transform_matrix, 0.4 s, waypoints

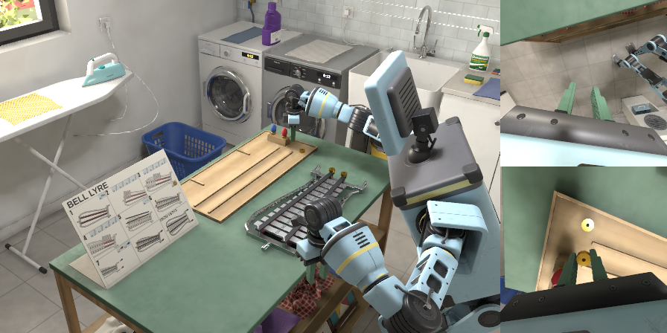R 552 -622 75, 0 -1 -100, -12 99 -1, 23. L 399 388 197, 1 -1 -100, -80 -59 0, 29. Base. Camera 408 1421 1145, 14 -85 -51, -99 -16 0
right matrix: -0.993 -0.117 -0.004 0.552 -0.117 0.993 -0.006 -0.622 0.005 -0.005 -1.000 0.075; gripper: 0.023
left matrix: 0.595 -0.804 0.007 0.399 -0.804 -0.595 -0.008 0.388 0.010 -0.001 -1.000 0.197; gripper: 0.029
base: 0.000 0.000 0.000

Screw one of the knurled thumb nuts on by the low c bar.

right matrix: -0.861 -0.508 -0.005 0.561 -0.508 0.861 -0.005 -0.533 0.007 -0.002 -1.000 0.098; gripper: 0.018
left matrix: 0.595 -0.804 0.007 0.399 -0.804 -0.595 -0.008 0.388 0.011 -0.001 -1.000 0.197
